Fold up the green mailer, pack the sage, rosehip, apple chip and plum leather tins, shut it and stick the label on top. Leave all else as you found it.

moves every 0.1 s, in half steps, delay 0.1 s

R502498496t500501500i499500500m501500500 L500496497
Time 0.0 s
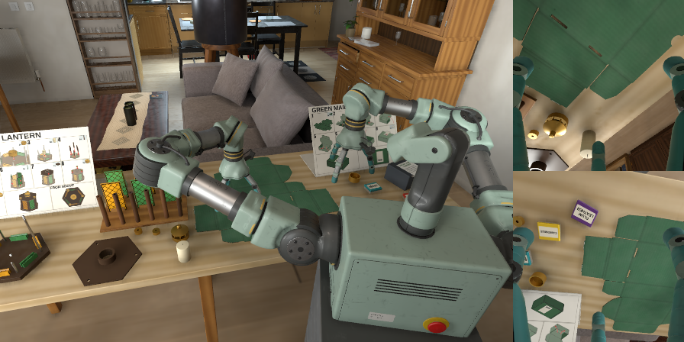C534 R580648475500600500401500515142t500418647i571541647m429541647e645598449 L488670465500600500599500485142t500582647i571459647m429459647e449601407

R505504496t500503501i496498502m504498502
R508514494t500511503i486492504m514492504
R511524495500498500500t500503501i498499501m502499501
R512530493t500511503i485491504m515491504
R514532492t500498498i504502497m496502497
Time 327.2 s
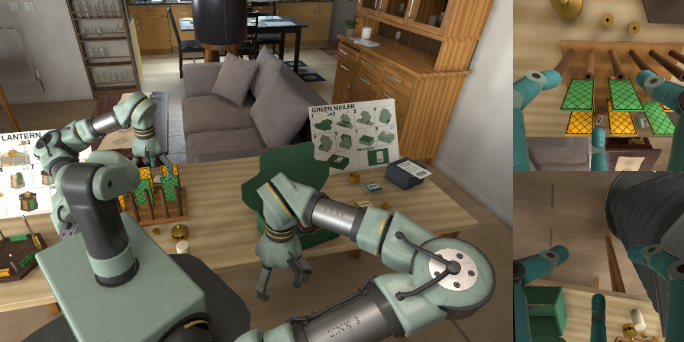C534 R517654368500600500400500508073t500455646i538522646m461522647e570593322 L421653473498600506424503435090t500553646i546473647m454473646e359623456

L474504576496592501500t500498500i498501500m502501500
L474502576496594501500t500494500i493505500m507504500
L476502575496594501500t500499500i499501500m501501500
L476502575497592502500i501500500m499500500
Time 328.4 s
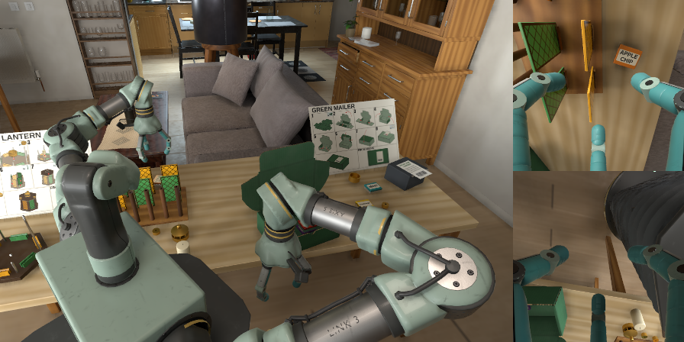C534 R517654368500600500400500508073t500455646i538522646m461522647e570593322 L409656513500600499439501580080t500548646i542476647m458476647e366617460

L479504573502592499500t500499500i500501500m501500500
L482522563502588499500i500501500
L484542549502578499500i501499500m499499500
L490560527503558500500
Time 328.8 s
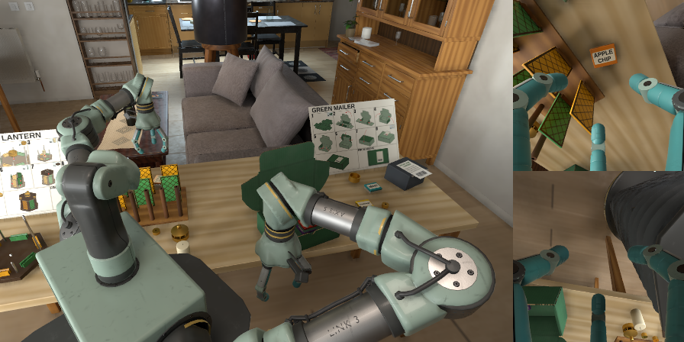C534 R517654368500600500400500508073t500455646i538522646m461522647e570593322 L405659526500600499488501599076t500546646i540477647m460477647e374613463

L496562508503536500500
L498544497
L500520493502506499500
hold
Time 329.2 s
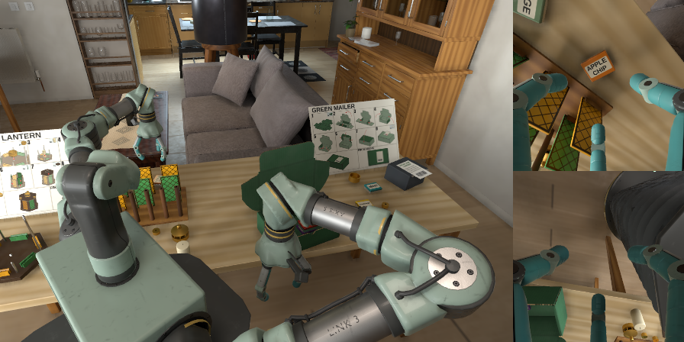C534 R517654368500600500400500508073t500455646i538522646m461522647e570593322 L404669528500600500510500600076t500547646i540477647m460477647e375617464

hold
hold
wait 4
L501494494
hold
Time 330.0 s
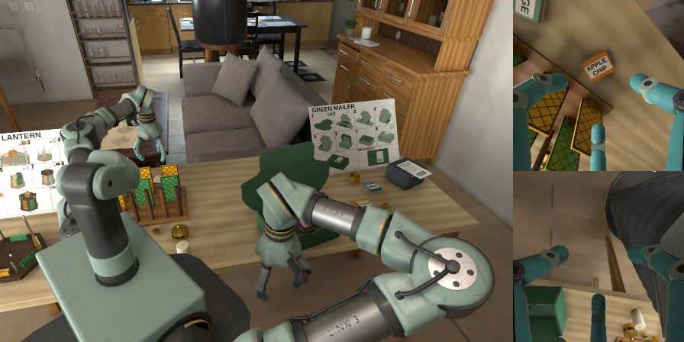C534 R517654368500600500400500508073t500455646i538522646m461522647e570593322 L405669528500600500510500599076t500547646i540477647m460477647e375618464

hold
hold
L500544497t500499500
L500590497i499501500m501501500
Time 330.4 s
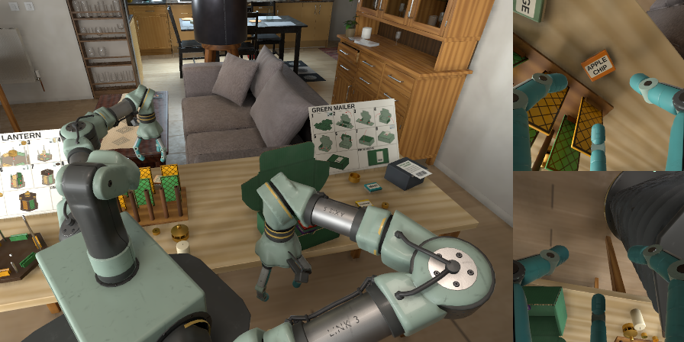C534 R517654368500600500400500508073t500455646i538522646m461522647e570593322 L405669528500600500510500599076t500547646i540477647m460477647e374618464

L498630497t500496499i495503499m505504499
L498632497t500499500i499501500m501501500
L498612497
L501584494
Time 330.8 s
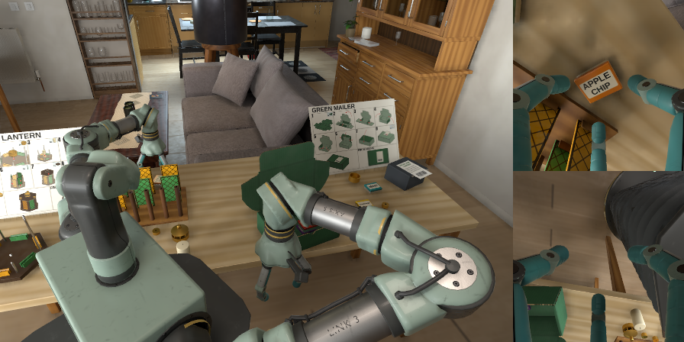C534 R517654368500600500400500508073t500455646i538522646m461522647e570593322 L404690528500600500510500599071t500544646i538478646m462479646e373625465

L502546496
hold
hold
hold
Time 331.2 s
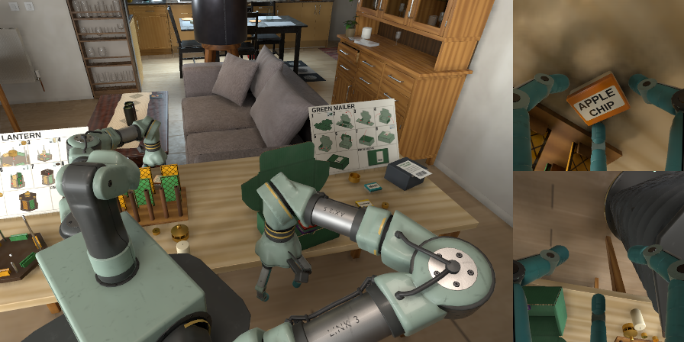C534 R517654368500600500400500508073t500455646i538522646m461522647e570593322 L405699528500600500510500599073t500545646i538478647m461478647e374629465

Lt500496500i496502500m504502500
Lt500488500i490506500m510506500
Lt500488500i490506500m510506500
Lt500488500i490506500m510506500
L499496496t500497499i496503499m504502499
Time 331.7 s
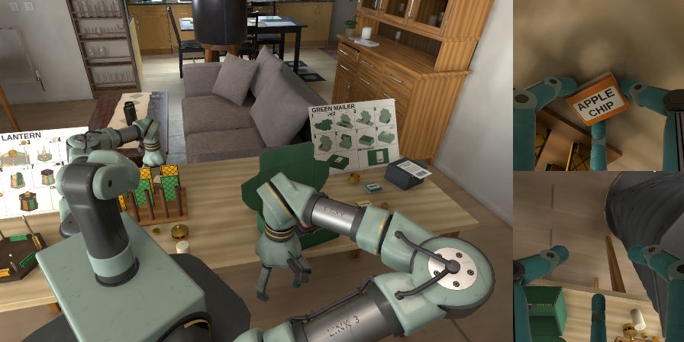C534 R517654368500600500400500508073t500455646i538522646m461522647e570593322 L405699528500600500510500599053t500534647i530483647m470483647e374629465

Lt500496498i492504497m508504497
Lt500493497i488506495m512506495
Li489505496m511506496
Lm510505497
hold
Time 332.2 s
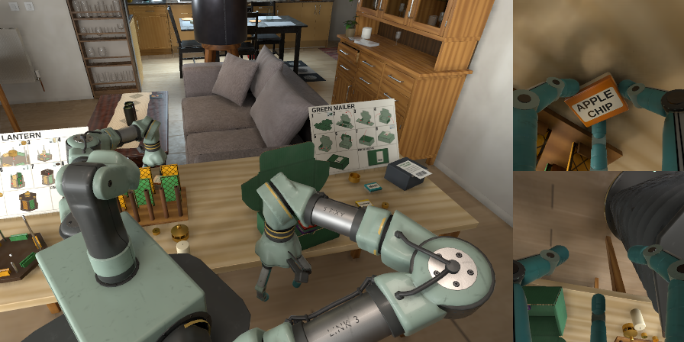C534 R517654368500600500400500508073t500455646i538522646m461522647e570593322 L405699528500600500510500599049t500532646i529484646m471484646e373629465

hold
L500478497
L500456497
L500416500
L500384500e508458501
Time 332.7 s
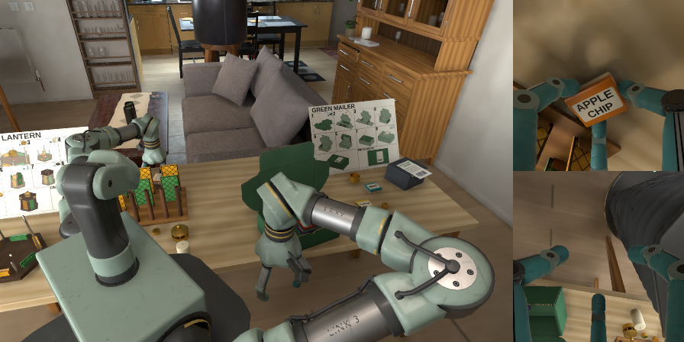C534 R517654368500600500400500508073t500455646i538522646m461522647e570593322 L405695528500600500510500599049t500532646i529484646m471484646e373628465

L500362500e515446504
L506356498e524440505
L525362487498498501500e530438503
L547374473498494501500
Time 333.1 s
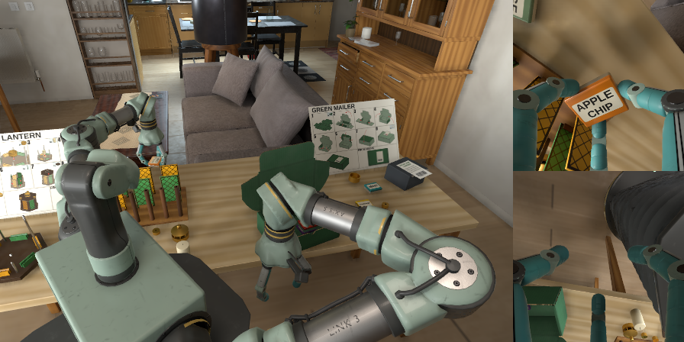C534 R517654368500600500400500508073t500455646i538522646m461522647e570592322 L405673528501600500510500599049t500532646i529484646m471484646e374620464

L574398448500492503500
L588426428501490502500
L593458407500488500500
L591482394500488500500
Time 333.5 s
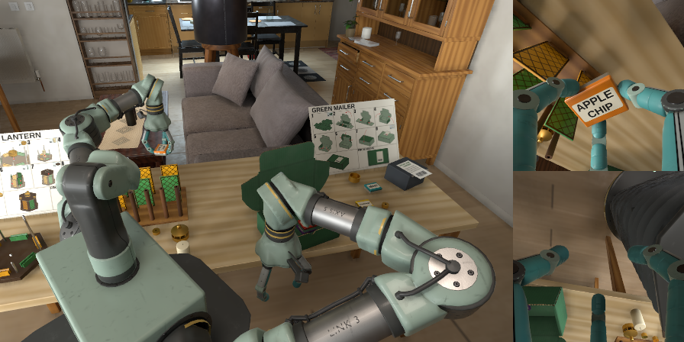C534 R517654368500600500400500508073t500455646i538522646m461522647e570593322 L417657520500600501505499600049t500532646i528484646m471484646e376612464

L588496386497488500500
L588502383497488500500i489504497m511504497
L588504383497488500500
L591504384500490500500
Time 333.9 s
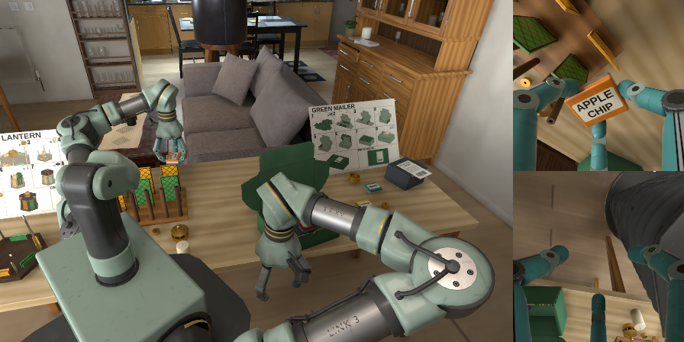C534 R517654368500600500400500508073t500455646i538522646m461522647e570593322 L433656501500600500498500600049t500532646i528484646m471484646e375612463

L590504382499490498500
L588502383499490498500
L588502383499488498500
L589502385499488498500
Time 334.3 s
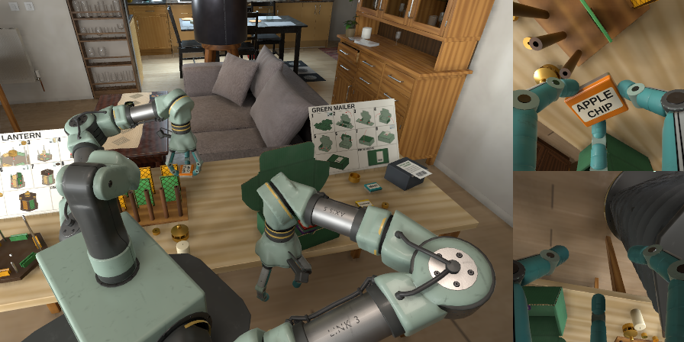C534 R517654368500600500400500508073t500455646i538522646m461522647e570593322 L448657482500600501492499600049t500532646i528484646m471484646e380612465

L591506384499488498500e580484521
L589508385499488498500
L589512385497490500500
L589514385497490500500
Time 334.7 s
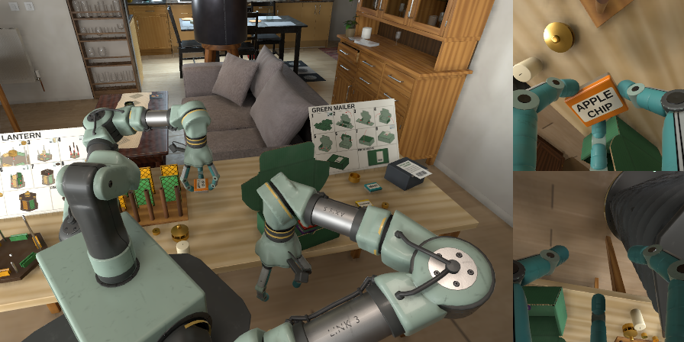C534 R517654368500600500400500508073t500455646i538522646m461522647e569593322 L465658460499600501484499599049t500532646i528484646m471484646e396609469

L589518385499490498500
L588520386499488498500
L589520388499488498500
L592520393499488498500
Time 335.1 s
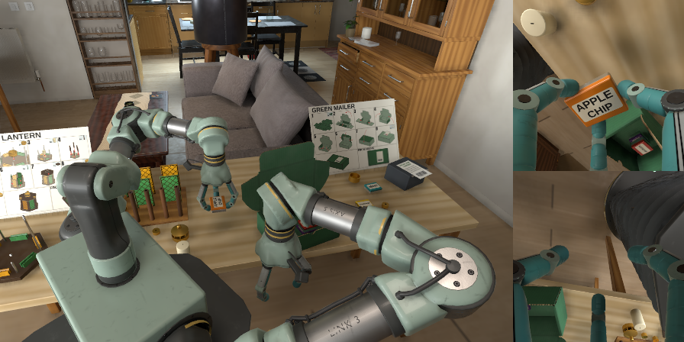C534 R517654368500600500400500508073t500455646i538522646m461522647e569593322 L478662443499600501478499598049t500532646i528484646m471484646e412609471

L606522415499488498500
L617522444499486498500
L627522487499486498500
L629520520499488498500
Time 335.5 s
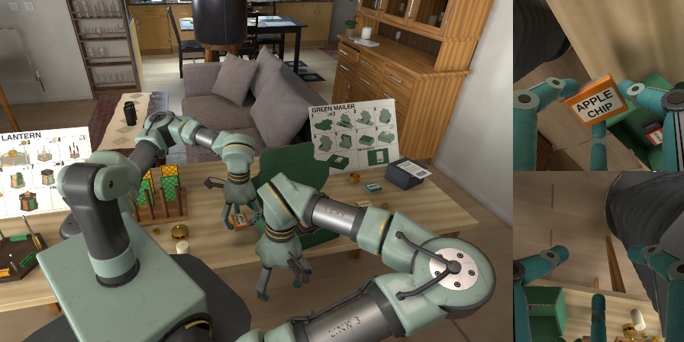C534 R517654368500600500400500508073t500455646i538522646m461522647e569592322 L499666429499600500470500595049t500532646i528484646m471484646e441611467

L629520544499488498500
L628520553502490499500
L625518555502490499500
L616518554502490499500
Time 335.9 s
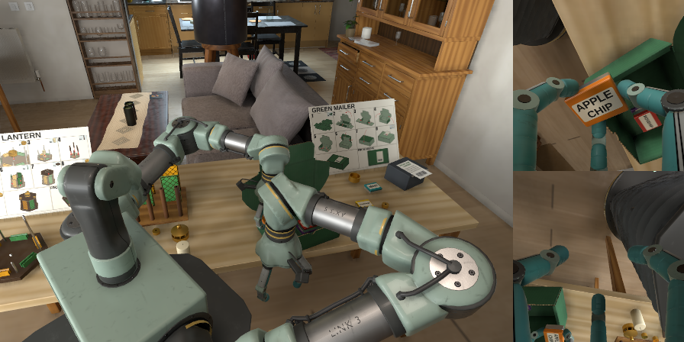C534 R517654368500600500400500508073t500455646i538522646m461522647e569592322 L519670436499600500464500593049t500532646i528484646m471484646e452613463

L594512543
L562508531500494497500
L533500518
hold
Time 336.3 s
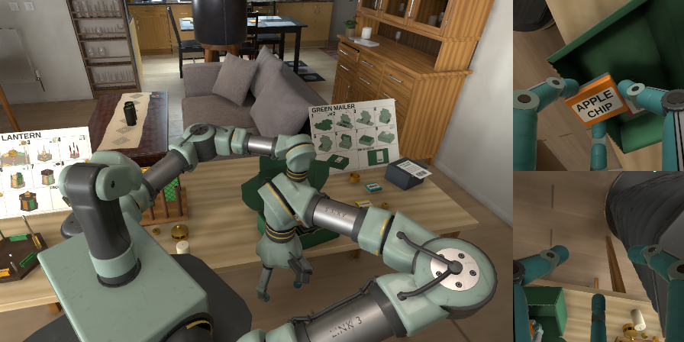C534 R517654368500600500400500508073t500455646i538522646m461522647e569592322 L535672443499600499460500592049t500532646i528484646m471484646e465614456

L501498502502500499500
L497498500
L497498500502500499500i489503497m512503497
hold
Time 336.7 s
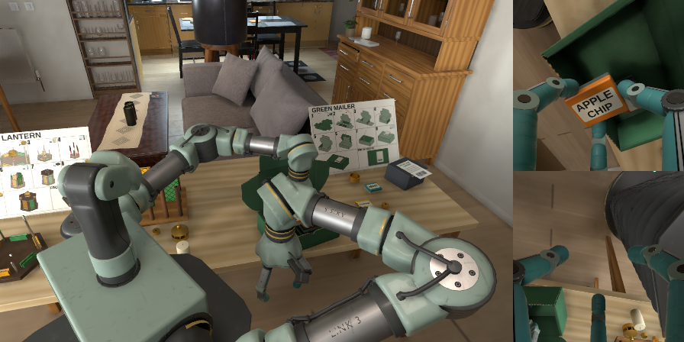C534 R517654368500600500400500508073t500455646i538522646m461522647e569592322 L536672443500600500460500592049t500532646i528484646m471484646e466615455

hold
L494538512500498500500
L492578523
L493616525
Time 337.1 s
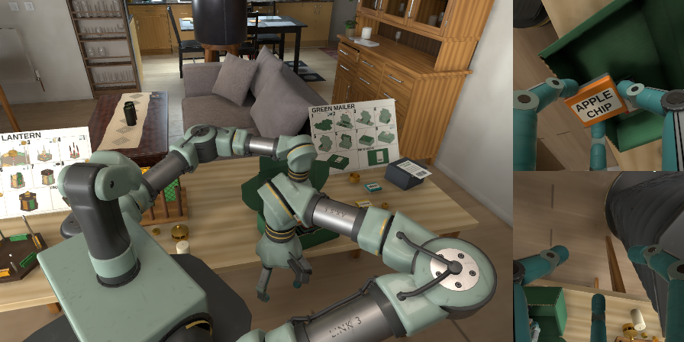C534 R517654368500600500400500508073t500455646i538522646m461522647e569592322 L536675444500600500459500591049t500531646i529483646m471483646e466615455

L496618515
L498600507
L497572500
L497540500
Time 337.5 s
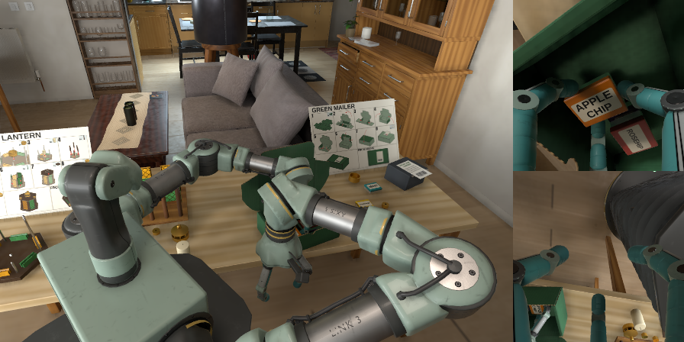C534 R517654368500600500400500508073t500455646i538522646m461522647e569593322 L535695447500600500459500591049t500531646i529483646m471483646e466628457

Lt500496499i491503497m509504497
Lt500499500i497501499m503501499
Lt500501500i501500500m499500500
Lt500502500i502499500m498499500
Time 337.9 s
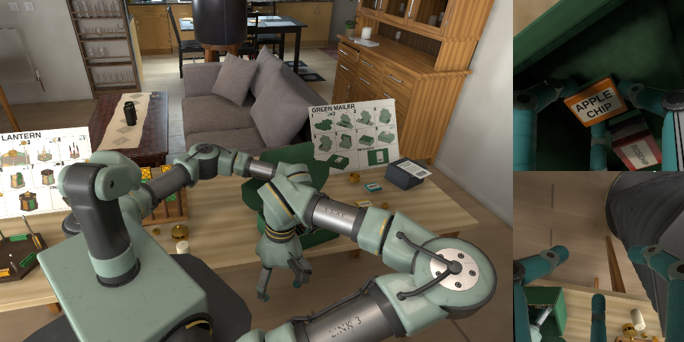C534 R517654368500600500400500508073t500455646i538522646m461522647e569592322 L535698447500600500459500591050t500532646i529483646m471483646e466631457

Lt500503500i502498500m497498500
Lt500504500i503498500m497498500
Lt500506500i505497500m496497500
Lt500505500m496498500
Lt500504500
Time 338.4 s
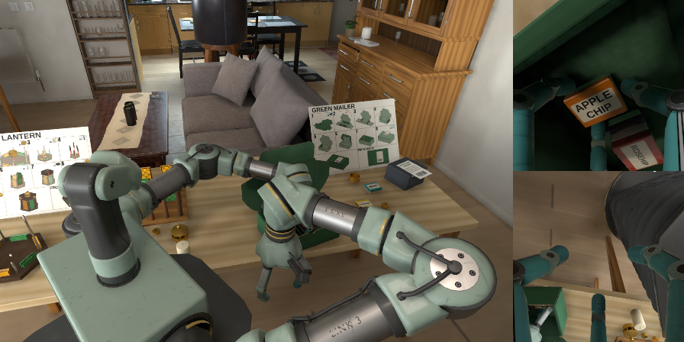C534 R517654368500600500400500508073t500455646i538522646m461522647e569592322 L535698447500600500459500591059t500537646i533481646m467481646e466631457

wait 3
Lt500501500
Lt500501500
L497498500t500500501
Lt500500501
hold
hold
L497452500500498500500
L498406497
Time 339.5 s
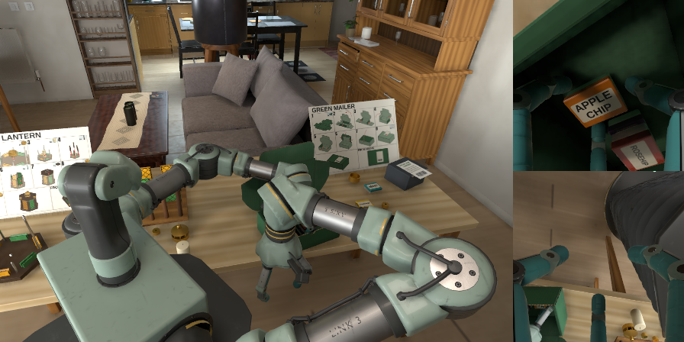C534 R517654368500600500400500508073t500455646i538522646m461522647e569592322 L535698447500600500459500591066t500541647i536479646m464479646e466631457

L497366490500502500500
L487364479500506500500
L460384465500516500500
L427412454500526500500t500501500
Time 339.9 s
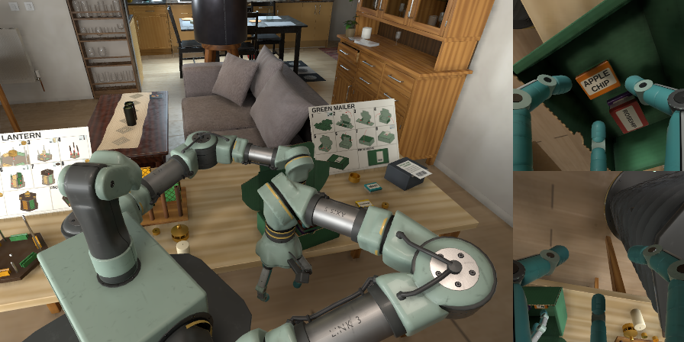C534 R517654368500600500400500508073t500455646i538522646m461522647e569592322 L535681446500600500460500591066t500541647i536479646m464479646e465620457

L395444448498534501500
L378464445497538502500
L371476446497538502500
L369478447497540502500i501499500m499499500
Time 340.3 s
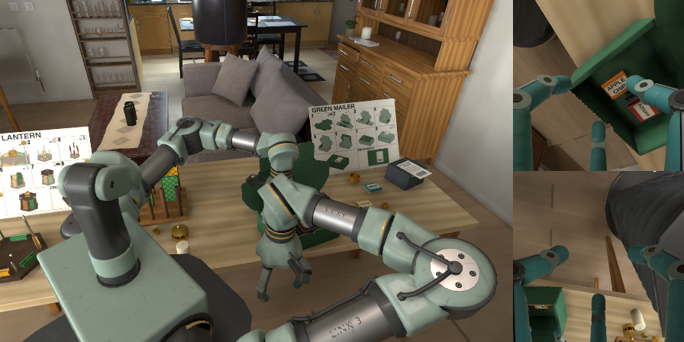C534 R517654368500600500400500508073t500455646i538522646m461522647e569593322 L520669438500600500476500597067t500542647i536479646m464480646e454611462

L370478454497540502500
L369478467497542502500
L372478502497544502500
L380478539497544502500t500501500i501500500m499500500
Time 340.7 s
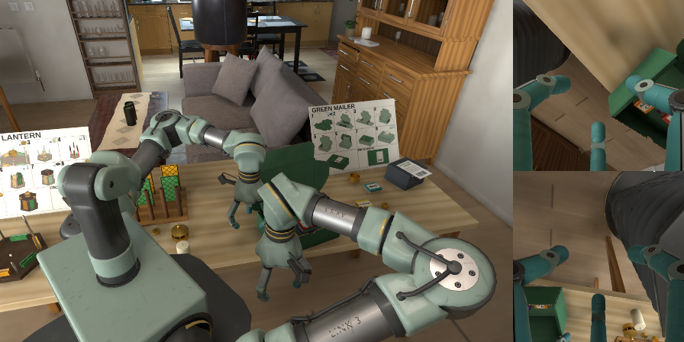C534 R517654368500600500400500508073t500455646i538522646m461522647e570593322 L498665430499600499499501600068t500542647i536479646m464479646e438609467

L391478575497544502500
L401478592497542502500
L408478602497540502500
L412478604498538501500t500501500i501499500m499499500
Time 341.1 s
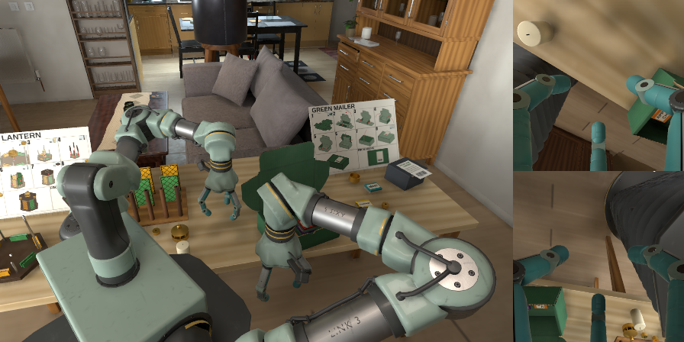C534 R517654368500600500400500508073t500455646i538522646m461522647e570593322 L479662440498600498525503597069t500543647i537479646m463479646e416608471

L412480604498540501500
L411482602498540501500
L407484600500540503500
L404488600500540503500t500501500
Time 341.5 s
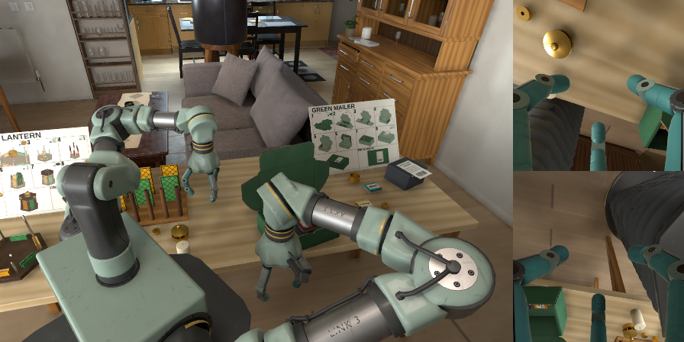C534 R517654368500600500400500508073t500455646i538522646m461522647e570593322 L464659459497600496547505588071t500543647i538478646m462478646e396608469

L403490598501540502500
L404492595498540501500t500501500i501500500m499499500
L404492595500540500500
L404492595500540503500
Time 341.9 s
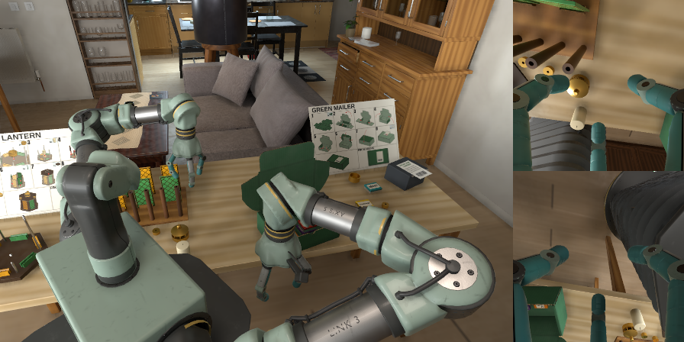C534 R517654368500600500400500508073t500455646i538522646m461522647e570593322 L447657476496600496566506575071t500544647i538478646m462478646e382610465

L401494595501540502500
L400494593500540503500t500501500i501499500m499500500
L396494588500540503500
L391494582500540503500
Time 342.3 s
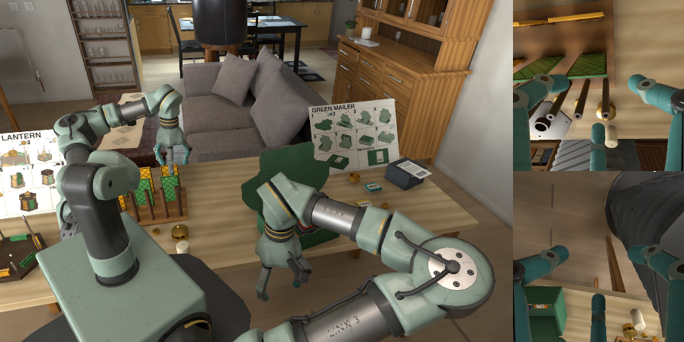C534 R517654368500600500400500508073t500455646i538522646m461522647e570593322 L428657495495600496583507556073t500545647i539478646m461477646e372612461

L387494576501540502500
L382496569501540502500t500501500i501500500
L380496566501540502500
L377498563500540503500e486512495
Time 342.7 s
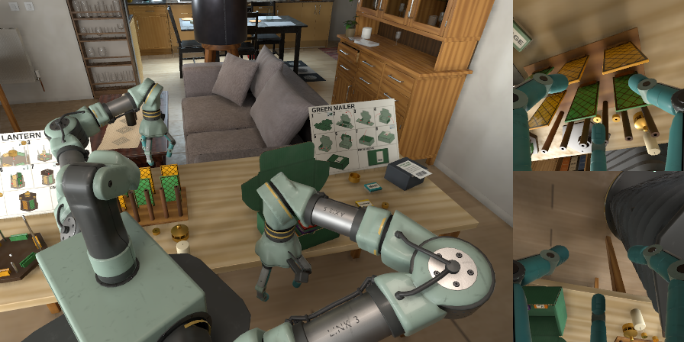C534 R517654368500600500400500508073t500455646i538522646m461522647e570593322 L411656507494600497592507538074t500545647i539477646m461478646e367613459

L377500563500540503500
L379510559500540503500i501499500m499499500
L385532547500536503500
L395556530500528503500
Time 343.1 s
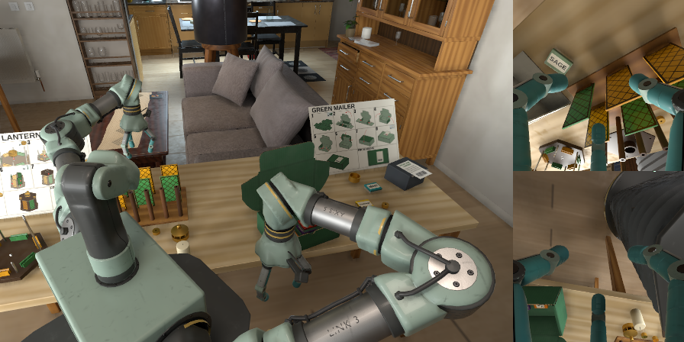C534 R517654368500600500400500508073t500455646i538522646m461522647e570593322 L388658520493600497599508513075t500546647i540477646m461477646e365615458

L413566514499520506500e482544496
L436560504501514504500
L464538499
hold
